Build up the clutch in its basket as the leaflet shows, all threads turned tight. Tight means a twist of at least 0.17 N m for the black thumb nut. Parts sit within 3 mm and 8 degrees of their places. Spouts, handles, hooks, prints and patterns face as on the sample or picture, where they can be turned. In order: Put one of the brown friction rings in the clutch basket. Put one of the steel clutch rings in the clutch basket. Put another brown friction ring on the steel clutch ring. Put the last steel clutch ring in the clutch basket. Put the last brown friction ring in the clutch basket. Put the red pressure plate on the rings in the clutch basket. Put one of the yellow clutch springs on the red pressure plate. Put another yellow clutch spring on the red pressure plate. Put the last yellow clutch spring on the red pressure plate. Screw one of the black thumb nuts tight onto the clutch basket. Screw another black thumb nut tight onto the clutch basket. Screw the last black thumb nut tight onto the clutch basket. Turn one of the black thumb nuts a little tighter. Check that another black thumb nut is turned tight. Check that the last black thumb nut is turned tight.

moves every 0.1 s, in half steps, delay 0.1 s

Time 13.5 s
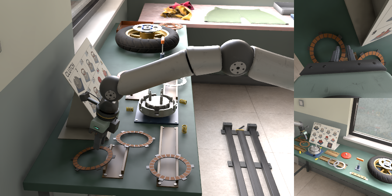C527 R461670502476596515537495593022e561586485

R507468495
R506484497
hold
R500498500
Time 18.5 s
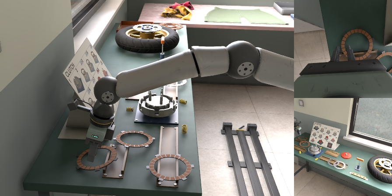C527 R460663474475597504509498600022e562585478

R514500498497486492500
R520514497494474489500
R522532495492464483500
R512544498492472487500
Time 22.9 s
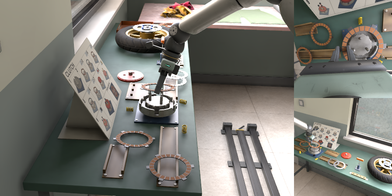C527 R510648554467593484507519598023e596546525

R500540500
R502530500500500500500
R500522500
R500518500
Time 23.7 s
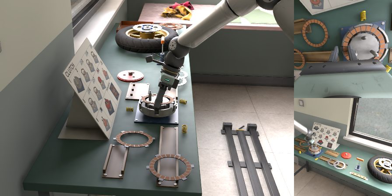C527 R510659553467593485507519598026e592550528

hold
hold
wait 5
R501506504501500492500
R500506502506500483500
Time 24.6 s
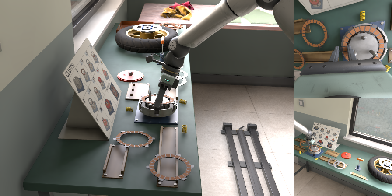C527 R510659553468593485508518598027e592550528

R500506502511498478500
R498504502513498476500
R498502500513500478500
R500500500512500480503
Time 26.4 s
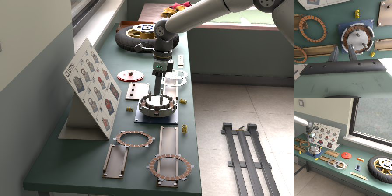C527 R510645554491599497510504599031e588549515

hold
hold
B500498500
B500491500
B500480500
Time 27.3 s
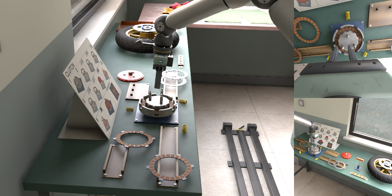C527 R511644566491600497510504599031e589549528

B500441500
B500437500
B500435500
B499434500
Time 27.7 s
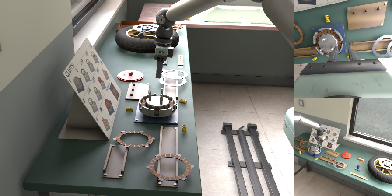C527 R513644592491600497510504599031e590549554

B499435500
B500438500
B500442500
B499448501
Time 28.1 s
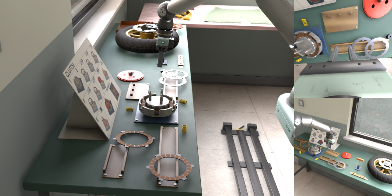C527 R515644622491600497510504599031e592549583

B499455500
B500463500
B500472500
B500482500
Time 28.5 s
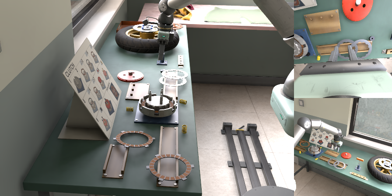C527 R516644642491600497510504599031e594549604

B500493500
hold
hold
hold
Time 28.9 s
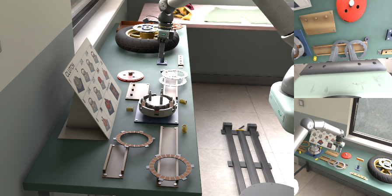C527 R516644647491600497510504599031e594549609

hold
hold
R509498507500504500500
R522496513500512498495
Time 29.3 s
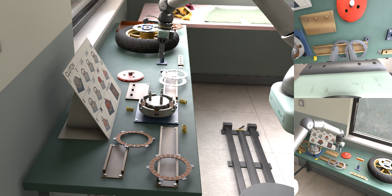C527 R517644647491600497511504599031e594549608

R542504525497528496500
R557514535495546495500
R568524541495568493500
R572532543495584493500
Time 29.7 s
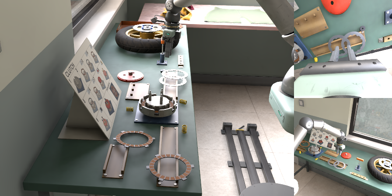C527 R527646653493600497538506592026e597547609

R572540543497588490500
R570546543497588490500
R557552535499574492500
R546552526499554494500
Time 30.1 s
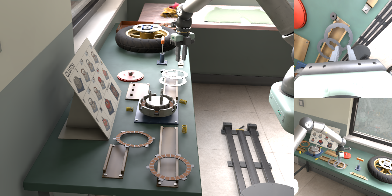C527 R543656662497600497587504549026e597547609

R526542515499534496500
R513530506500518498500
R504516501
hold
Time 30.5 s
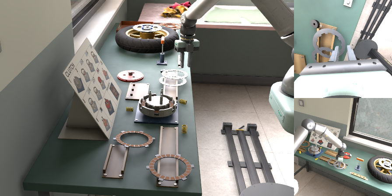C527 R548664665499600497596502527026e594550611

hold
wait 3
R500510498
R500520498
R498530498502500498500
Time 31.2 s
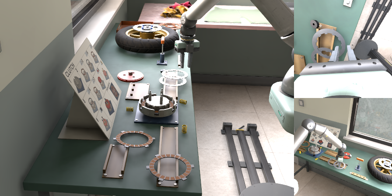C527 R548665665499600497596502528026e593551611

R498534498
R500528498
R502518500
hold
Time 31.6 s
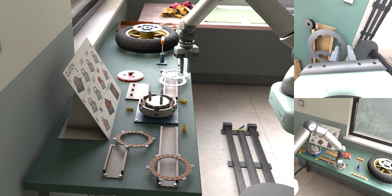C527 R548672665500600498596500528026e591554612

hold
R500500500500500500482
hold
hold
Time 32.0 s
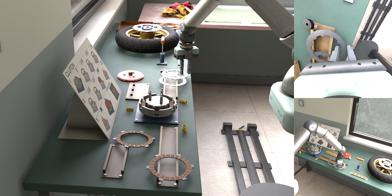C527 R548673664500600498596501528015e590555613

hold
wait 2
R500490500
R500478500
R498460498
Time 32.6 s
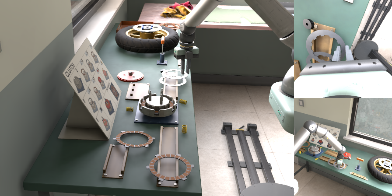C527 R548672664500600498596500528015e590554612

R497444490500502500500
R491440463
R485446433500504498500
R478456408499508496500
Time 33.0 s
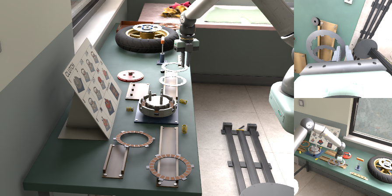C527 R547661661500600498596501527015e595548607

R476464396501510494500
R475468390501512494500
R475474388501514492500
R473478389501514492500
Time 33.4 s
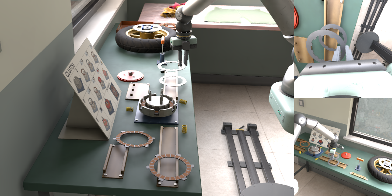C527 R541652638504600498598496519015e598543593

R473480389501514492500
R473482387501514494500e500502439
R473484387501514494500
R473486387501514494500
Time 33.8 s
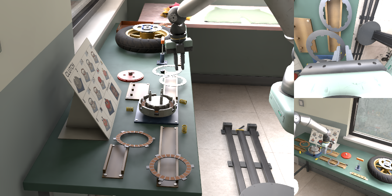C527 R535648613510599499599490508015e598542580

R475490388501512494500
R475492386501512494500
R475492388501510494500
R477496402501508496500
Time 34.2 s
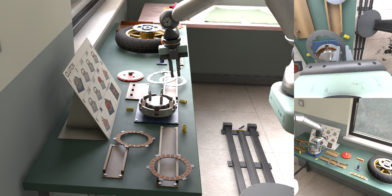C527 R529645588515599499599485498015e598545568

R481502420
R489506445500502498500
R494506467500502500500
R498506486
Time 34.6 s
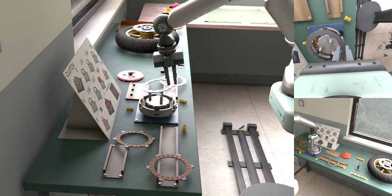C527 R525645570518598499598482494015e596549561

hold
hold
hold
hold
R500508500
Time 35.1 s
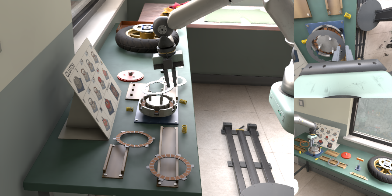C527 R525646568517598499598482493015e596549560

R500520500
R500536500
R500546502498500500500
R500542500
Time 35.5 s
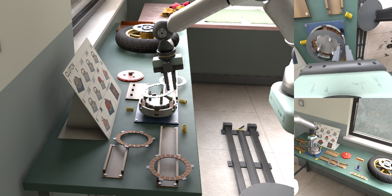C527 R525650568518598499598482493015e594551560

R500532500
R500524500
R500520500
R500516500
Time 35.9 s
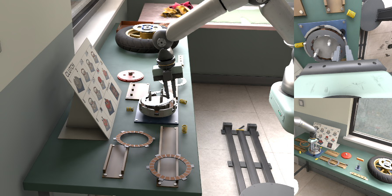C527 R525658568518598498598482494015e591554559

R500514500500500500510
R500508500500500500506
R500502500
hold
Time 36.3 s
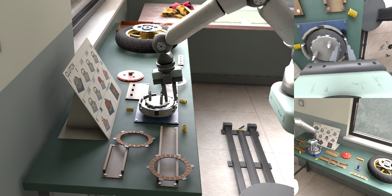C527 R525661568518598498598482494025e590555559

hold
hold
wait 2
R500488500
R500476498
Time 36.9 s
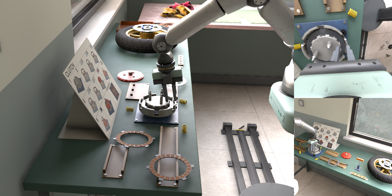C527 R525661568518598498598482494021e590555559

R500472482500494500500
R497478460498486500503
R493488432496474503500
R492496410493458505500
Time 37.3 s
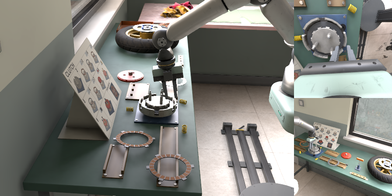C527 R524656562517599499599483501024e592553558

R494502392491438507500
R493504386491424509500
R491506384491416509500
R491508386491412509500e500520468
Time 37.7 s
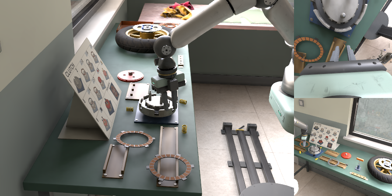C527 R522656538512599500586490550024e594554552

R491510388491410509500e497524466
R493510386493412509500
R491512386495418509500
R491516386497426508500
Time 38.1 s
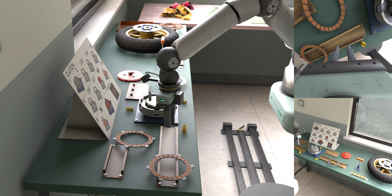C527 R520658512505600500535498594024e593560545

R493520402499444506500
R495520420499462504500
R497518446498478502500
R496516472500490502500
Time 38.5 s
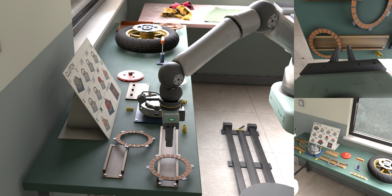C527 R519663492501600500496500600024e590570537

R498508488500496502500
hold
R500500500
hold
hold
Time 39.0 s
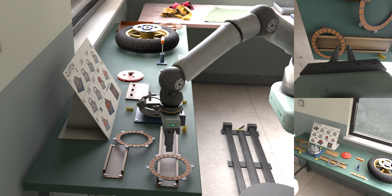C527 R518664490500600500493500600024e590573535

hold
R500510502498500500500
R500520502
R500530502
R500536500
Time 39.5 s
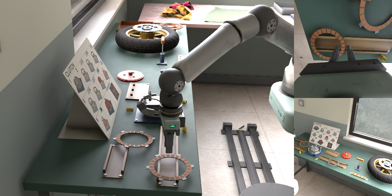C527 R518666490500600500493500600024e589574535

R498530500
R498518500498500500500
R500508500
hold
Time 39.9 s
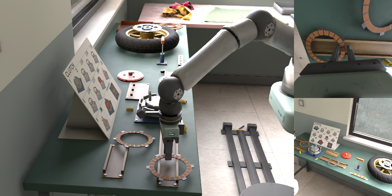C527 R518673490500600499493501600024e588576534

hold
R500500500500500500484
hold
hold
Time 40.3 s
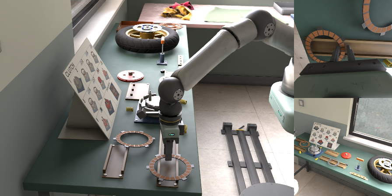C527 R518673490500600499493501600015e588576535

hold
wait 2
R500490500
R500476500
R499454504
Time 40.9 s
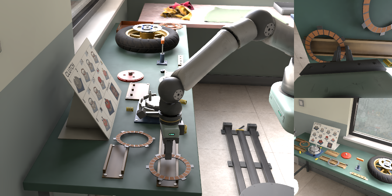C527 R518672490500600499493501600014e588576535

R498440514500498500500
R494438547502496500500
R488446580504492499500
R483454603504488501500
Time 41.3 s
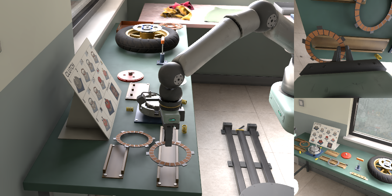C527 R518660495499600499492500600014e590569538

R483462613504486501500
R481470617504484501500
R482476619506482501500
R482478619508482503500
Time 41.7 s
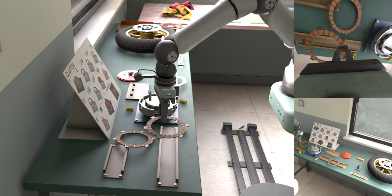C527 R514652519498600502481497598014e591558551

R482480619508482503500
R482484621506482501500
R482486621506482501500
R482488619506484501500
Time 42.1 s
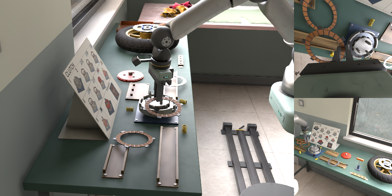C527 R510647546496600507467492594014e592551563

R481492617506486501500
R482496607506490501500
R486500591504492499500
R490504562
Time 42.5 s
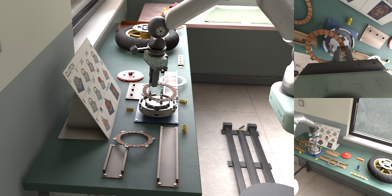C527 R506646572494599511457487590014e591549574

R495508535500498500500
R498506514
hold
hold
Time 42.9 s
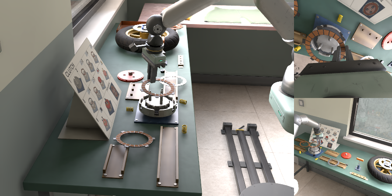C527 R505647582494599512455487588014e590550578

hold
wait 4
R500500498
hold
hold
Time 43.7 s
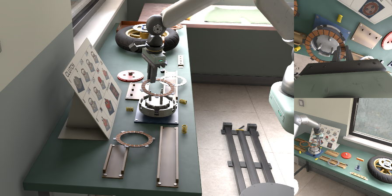C527 R505647582494599512455487588014e590550578

hold
R500512498
R502528498502498502500
R500544498
R500550500
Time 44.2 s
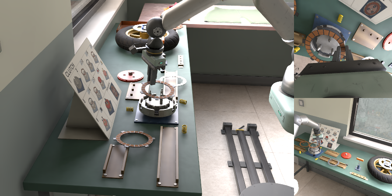C527 R505650581493599512455486588014e589551577

R500542500
R500528500
R502520500
R500518500500500500510
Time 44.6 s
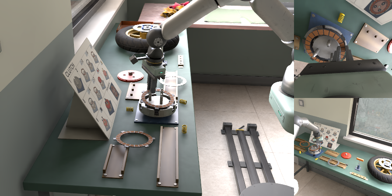C527 R505659581493599513454486588014e586554577

R500510500500500500504
hold
hold
hold
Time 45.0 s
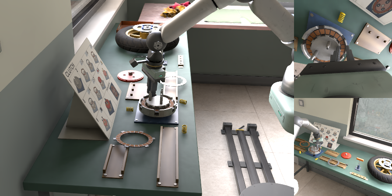C527 R505661581493599513454486588018e585555576

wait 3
R500488498
R500476502
R508472513500504500500
R516478530498508500507
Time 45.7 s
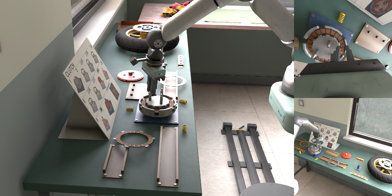C527 R505659581493599513454486588018e586554577

R528488557496514499500e519478522
R539498580492524499500e520478532
R549506594490534499500
R554508604490542499500
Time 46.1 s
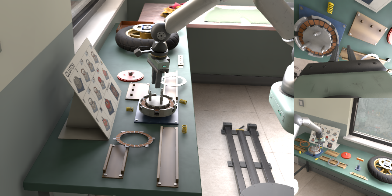C527 R511656593495599510465489593025e590549582

R554514604488546498500
R554518602489544495500
R546522591492534497500
R538522572494522499500
